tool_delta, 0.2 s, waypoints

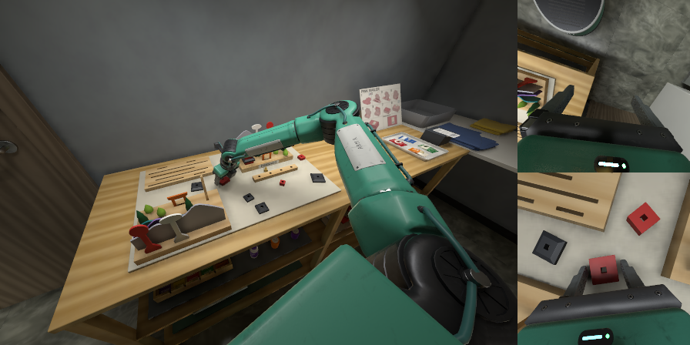R -168 539 613, -33 90 27, 64 0 77, 63. L -513 312 19, 0 100 0, -82 0 -57, 110. Base. Head -34 39. Camera 567, 0 63 77, 100 0 0

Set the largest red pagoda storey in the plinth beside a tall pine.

R500500501500500500472 L500500500500500500500 B499500500
